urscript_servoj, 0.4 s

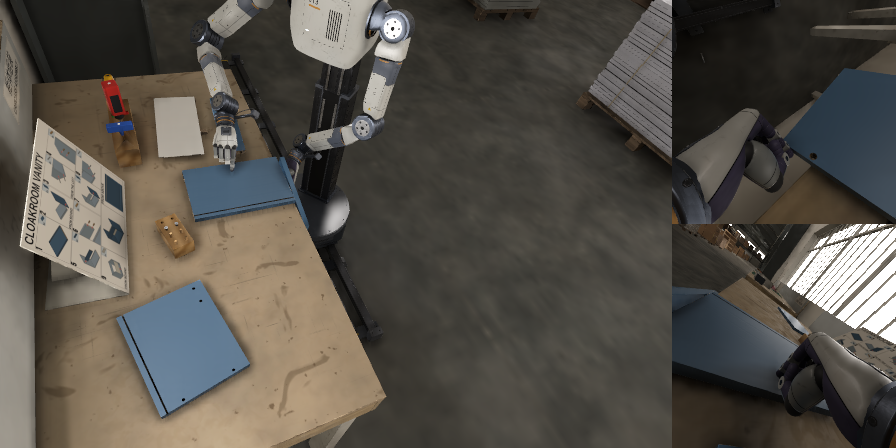R joints 22 43 -58 101 -1 -18 47, 528 -94 874, 39 28 -88, 71 51 48, 0, tips 21 44 80, 17 50 125, 6 44 75, -10 41 66, -23 39 60. L joints 15 6 -100 60 -51 -71 -80, 367 -6 699, 96 -26 11, -19 -31 93, 0, tips 21 -44 80, 18 -42 122, 6 -44 75, -10 -40 66, -22 -39 60. Torso joints 810. Base. Camera 1385 538 1888, -63 -16 -76, -43 89 16
servoj([0.3846, 0.7418, -1.0158, 1.7623, -0.0220, -0.3206, 0.8233]) # right
rq_move(255) # right
set_thumb([0.021, 0.044, 0.080]) # right
set_index([0.017, 0.050, 0.125]) # right
set_middle([0.006, 0.044, 0.075]) # right
set_ring([-0.010, 0.041, 0.066]) # right
set_little([-0.023, 0.039, 0.060]) # right
servoj([0.2548, 0.1033, -1.7409, 1.0395, -0.8824, -1.2455, -1.3934]) # left
rq_move(255) # left
set_thumb([0.021, -0.044, 0.080]) # left
set_index([0.018, -0.042, 0.122]) # left
set_middle([0.006, -0.044, 0.075]) # left
set_ring([-0.010, -0.040, 0.066]) # left
set_little([-0.022, -0.039, 0.060]) # left
set_torso([0.810])
set_base([0.000, 0.000, 0.0000])

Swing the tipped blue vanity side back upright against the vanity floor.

servoj([0.3934, 0.7345, -1.0469, 1.7173, -0.0061, -0.3199, 0.8155]) # right
set_thumb([0.022, 0.045, 0.081]) # right
set_index([0.026, 0.024, 0.112]) # right
set_middle([0.006, 0.043, 0.075]) # right
set_ring([-0.010, 0.040, 0.067]) # right
servoj([0.2561, 0.0947, -1.7389, 1.0250, -0.8758, -1.2368, -1.3928]) # left
set_index([0.012, -0.079, 0.128]) # left
set_middle([0.006, -0.043, 0.075]) # left
set_little([-0.022, -0.039, 0.059]) # left
set_torso([0.809])
set_base([0.000, 0.000, -0.0002])
